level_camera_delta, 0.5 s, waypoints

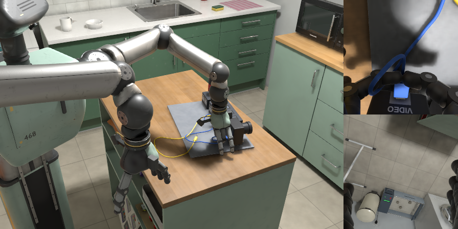R -80 619 613, 0 100 0, 65 0 76, 126, tips 0 -75 145, 23 74 147, 0 74 147, -23 74 147. L 197 865 1142, 8 100 0, -26 2 97, 0, tips 0 11 129, 23 -78 145, 0 -6 131, -23 -78 145. Base. Camera 900, 0 54 84, 100 0 0

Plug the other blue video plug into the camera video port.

R501500500500500500500 L514501502500500499501t500487491i500500500m500520485r500500500
